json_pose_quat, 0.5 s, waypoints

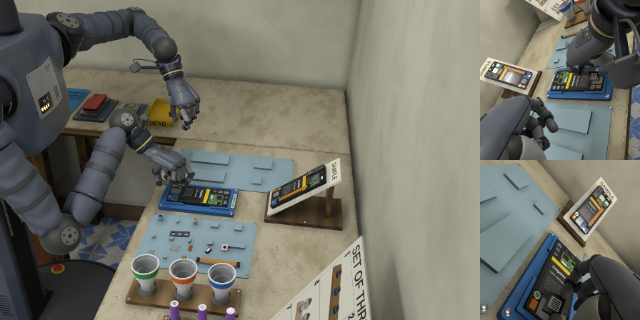R 429 8 836, 13 -15 -98, 99 3 13, 12, tips 18 28 107, 18 65 108, 7 45 63, -10 42 56, -22 42 51. L 404 187 922, 0 0 -100, -67 74 0, 23, tips 16 -20 107, 17 -73 108, 6 -43 74, -10 -40 66, -22 -39 59. Base. Camera 714 -1049 1644, -9 83 -55, 99 13 3
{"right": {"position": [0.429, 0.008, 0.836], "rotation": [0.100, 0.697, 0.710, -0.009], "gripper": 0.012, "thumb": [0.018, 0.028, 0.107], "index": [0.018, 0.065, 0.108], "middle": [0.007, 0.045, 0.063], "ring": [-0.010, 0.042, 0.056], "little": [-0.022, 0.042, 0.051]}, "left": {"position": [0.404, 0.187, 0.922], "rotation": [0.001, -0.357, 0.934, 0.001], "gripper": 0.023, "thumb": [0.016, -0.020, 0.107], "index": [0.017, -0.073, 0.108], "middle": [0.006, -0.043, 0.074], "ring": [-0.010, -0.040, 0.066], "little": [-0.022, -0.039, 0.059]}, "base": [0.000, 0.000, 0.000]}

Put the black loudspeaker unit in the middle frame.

{"right": {"position": [0.429, 0.007, 0.833], "rotation": [0.078, 0.688, 0.721, 0.018], "gripper": 0.000, "thumb": [0.018, 0.032, 0.105], "index": [0.019, 0.060, 0.106], "little": [-0.021, 0.041, 0.052]}, "left": {"thumb": [0.016, -0.021, 0.107], "index": [0.017, -0.073, 0.107], "little": [-0.021, -0.039, 0.059]}}
